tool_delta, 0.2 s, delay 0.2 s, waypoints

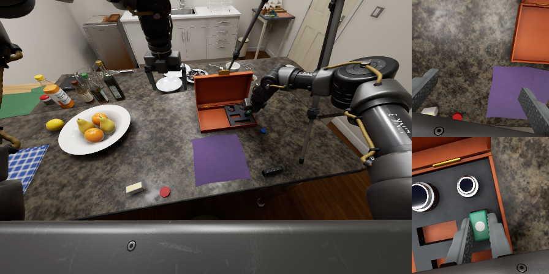R 241 558 587, -6 93 37, 99 0 16, 21. L -141 320 476, 0 100 0, 100 0 0, 110. Base. Head 0 54. Camera 602, 0 81 59, 100 0 0

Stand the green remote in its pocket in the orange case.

R497500507500500501510 L500500501 B500500500
